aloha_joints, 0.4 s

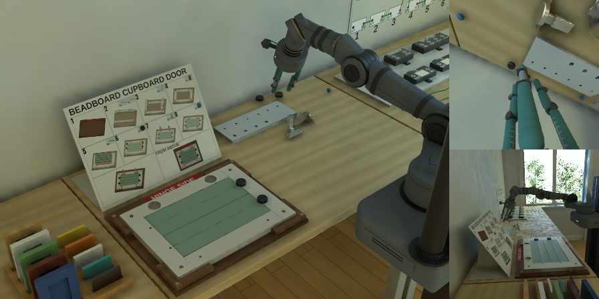R joints 62 -67 71 17 -37 80 100, 771 -150 879, 41 -19 -89, -80 38 -46, 46. Torso joints 665. Base. Camera -551 1122 1906, 64 -50 -58, -62 -79 0
[1.076, -1.161, 1.245, 0.299, -0.643, 1.405, 1.741, 0.36, 0.665, 0.000, 0.000, 0.000]

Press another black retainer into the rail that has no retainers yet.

[0.853, -0.769, 1.302, 0.327, -0.428, 1.184, 1.467, 0.36, 0.662, 0.000, 0.000, 0.000]
